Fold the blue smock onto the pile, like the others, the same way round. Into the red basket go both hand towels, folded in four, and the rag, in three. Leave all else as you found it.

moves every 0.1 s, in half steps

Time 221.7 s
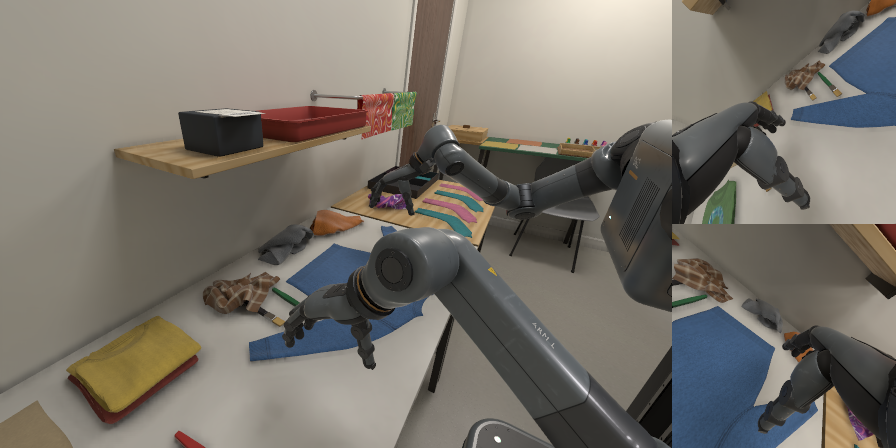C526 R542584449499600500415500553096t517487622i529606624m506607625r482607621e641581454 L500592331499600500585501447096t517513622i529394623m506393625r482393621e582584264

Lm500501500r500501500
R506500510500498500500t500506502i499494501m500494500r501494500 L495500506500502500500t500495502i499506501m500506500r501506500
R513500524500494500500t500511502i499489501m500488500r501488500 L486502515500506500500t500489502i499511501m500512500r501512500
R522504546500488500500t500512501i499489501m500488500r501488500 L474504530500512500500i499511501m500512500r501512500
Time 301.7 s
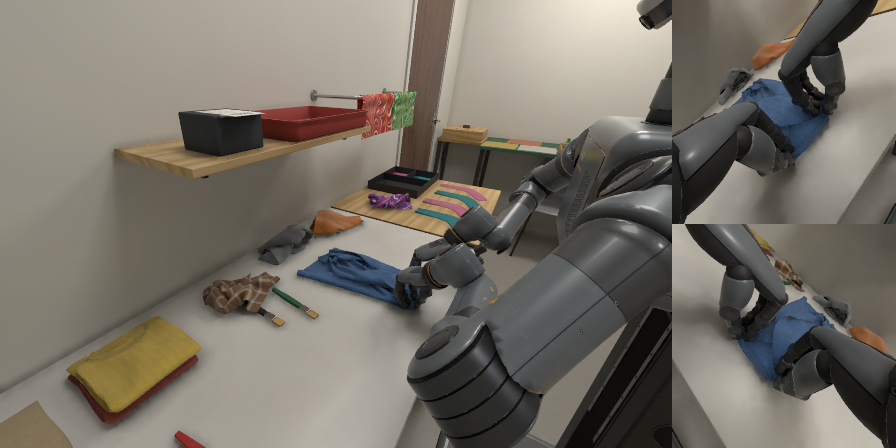C526 R564630421494599491402496518003t517537624i524556625m506557624r487555621e664573475 L553630402505599509558505419000t517464624i524450625m506443625r487448621e532566294

Rt500505500i499494500m500496501r501494499 Lt500493499m500501500
Rt500506499i499494499m500498500r500495499 L499504497t500493499m500499500
R502506501t500507499i499494498m500501500 Lt500492499
R502506501t500509497i500495498m500497499 L499506497t502485495i499508497m500505499
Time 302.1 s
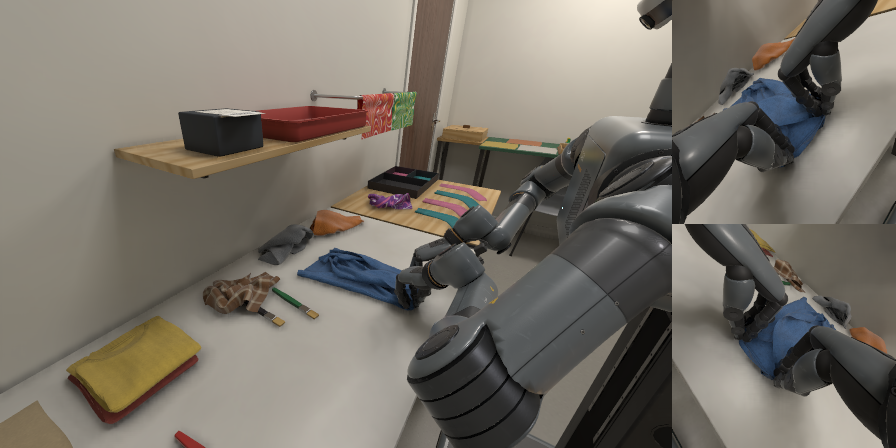C526 R564630421494599491402495518000t517540624i524550625m506556625r487548621e664573475 L553630401505599509558504419000t516460624i524450625m506443624r487452621e532566294

R502504501t502523490i499488495m500492497 Lt505470486i499518492m500510496
Rt505536480i498480490m500487494 Lt508459475i498526486m500514494
Rt507540476i498476487m500486493 Lm500514493
Lt509460476
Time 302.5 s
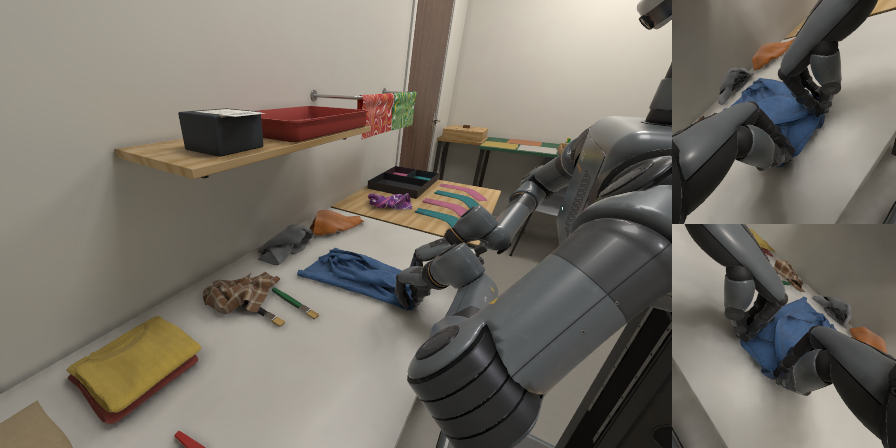C526 R564630421494599491402496518000t515544623i524549624m506556625r487548620e665573475 L553630401505599509558504419000t514456623i523453624m506444624r487452621e532566294

Lt509461476
hold
hold
hold
L498504499
hold
hold
L498506499
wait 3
L499504497
hold
L498506499
hold
hold
R499498502 L496498498
R498490504 L494488499
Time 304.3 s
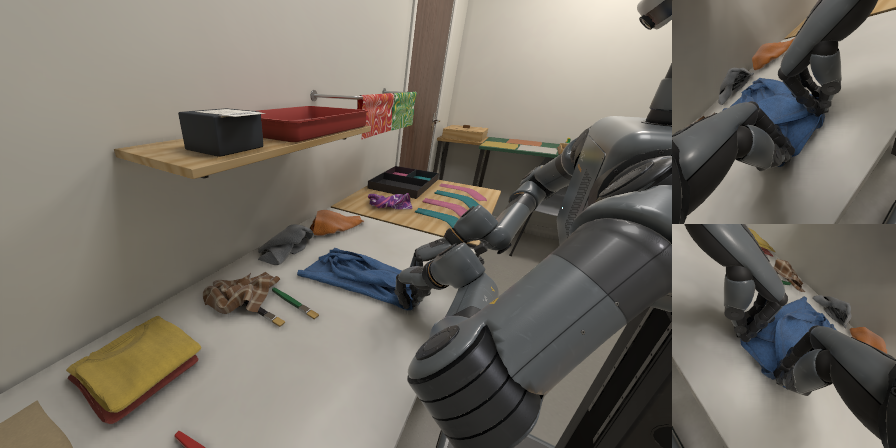C526 R565630421494599491402496518000t515544623i524549624m506556625r487548620e664573475 L553630401505599509558504419000t514456623i523453624m506444624r487452621e532566294

R495478506 L491476500
R491466509 L490468502
R491464509t508537477 L487464503
R489464508 L486464506
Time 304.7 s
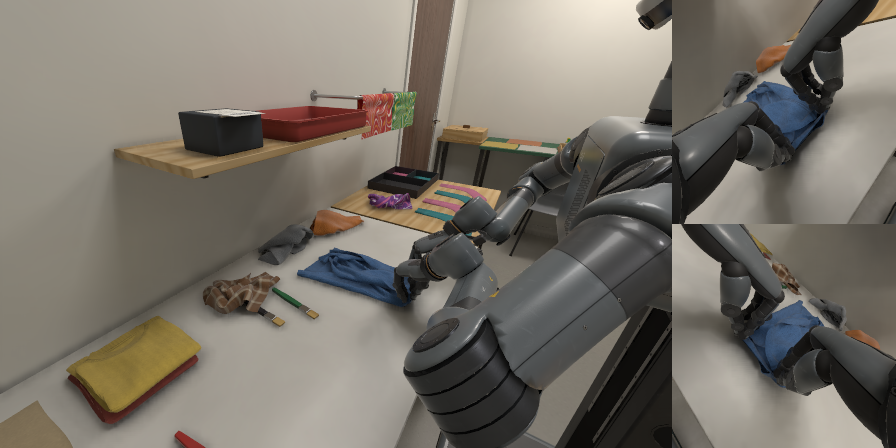C526 R563624423494599491402496518000t515544623i524549624m506556625r487548620e663570477 L551624402505599509559504419000t514456623i523453624m506444625r487452621e530563293

R488468512 L483466507
R485468513 L482468509
R482470514 L479470510
R480474513 L479472512e486474506
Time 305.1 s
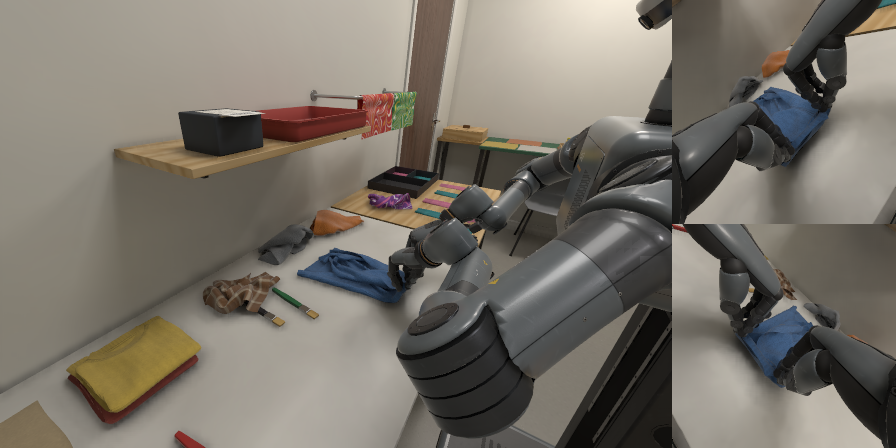C526 R560617425494599491402496518000t514545622i524549624m506557625r487548620e661567479 L547617403505599509559504419000t514456623i523453624m506444625r487452621e528558294

R483478512 L481478511
R488484510 L487484509
R494492504 L494492504
L497498501
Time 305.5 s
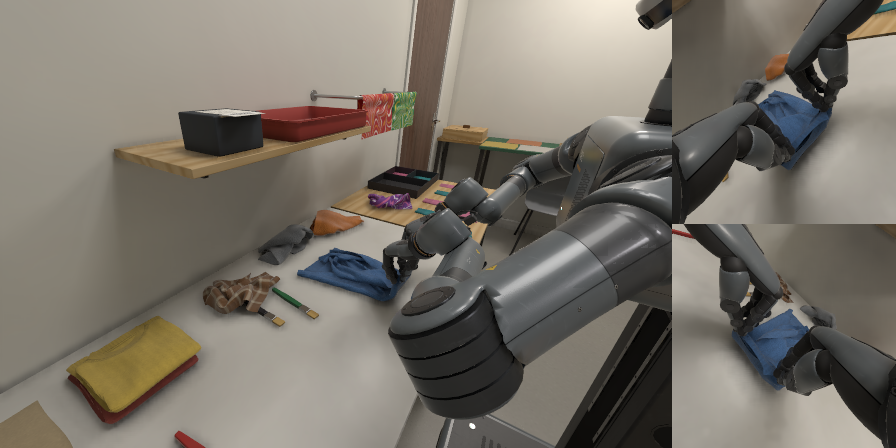C526 R557613427494599491402496518000t514545622i524549624m506557625r487548620e659565480 L544613405506599509559504419000t514456623i523453624m506444625r487452621e526555295

R500500500
L500500500
hold
hold
R494490504 L494490504
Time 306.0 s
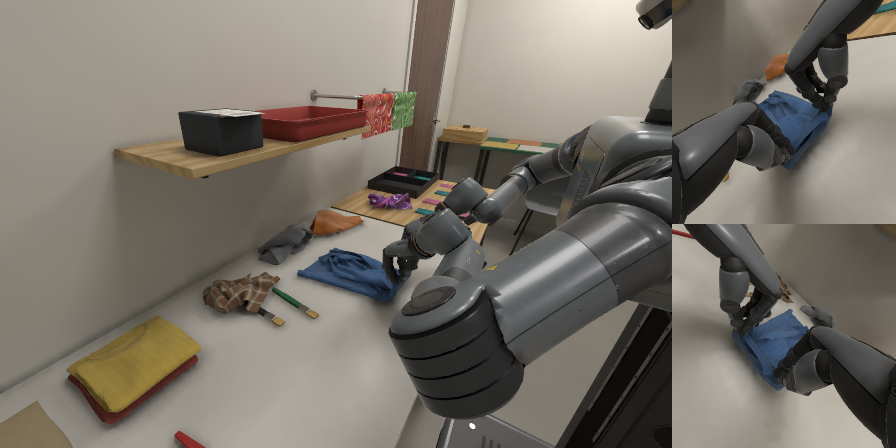C526 R557613427495599491402496518000t514545622i524549624m506557625r487548620e659565480 L544613405506599509559504419000t514456623i523453624m506444625r487452621e526555295

R487480509 L486478506
R478468514 L476468513
R471462517e473476514 L467462517
R465458521 L461458521
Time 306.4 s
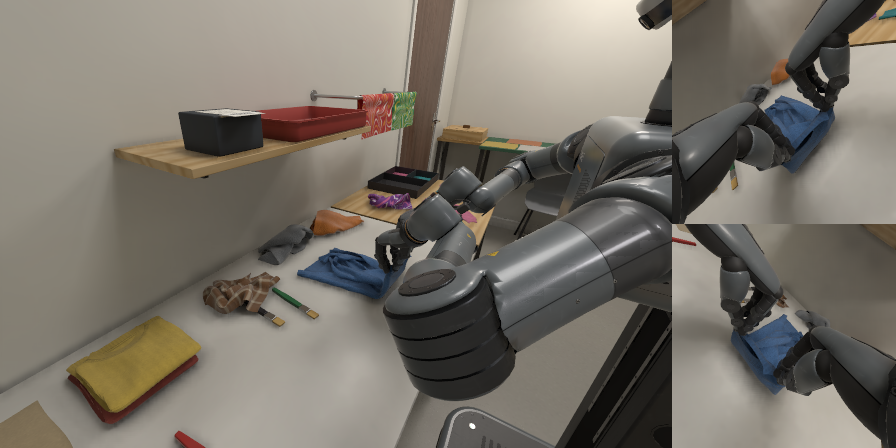C526 R552606430494599491402496518000t514545622i524549624m506557625r487548620e655562482 L538606408505599509559504419000t514456623i523453624m506444625r487452621e524551297

R463460524 L461458521
R461464525499500497500 L460462523499500497500
R459466524498500495500 L457464523498500495500
R458466526498500495500 L456466525496500494500
